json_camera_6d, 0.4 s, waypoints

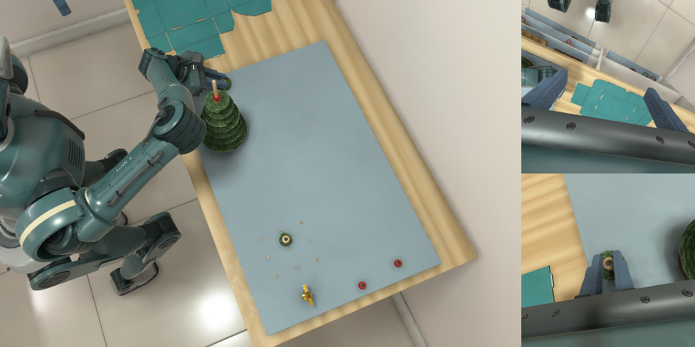R -108 -258 1240, 75 7 66, 20 92 -33, 16. L -448 -392 958, 0 33 94, -58 -77 27, 110. Base. Camera 1116, 0 -33 -94
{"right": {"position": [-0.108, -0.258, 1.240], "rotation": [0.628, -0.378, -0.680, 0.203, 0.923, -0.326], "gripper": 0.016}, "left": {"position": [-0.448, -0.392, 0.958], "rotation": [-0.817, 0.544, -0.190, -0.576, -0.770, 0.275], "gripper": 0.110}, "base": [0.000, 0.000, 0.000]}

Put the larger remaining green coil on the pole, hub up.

{"right": {"position": [-0.107, -0.269, 1.083], "rotation": [0.628, -0.377, -0.680, 0.203, 0.924, -0.325], "gripper": 0.000}, "left": {"position": [-0.448, -0.392, 0.958], "rotation": [-0.817, 0.544, -0.190, -0.576, -0.770, 0.275], "gripper": 0.110}, "base": [0.000, 0.000, 0.000]}
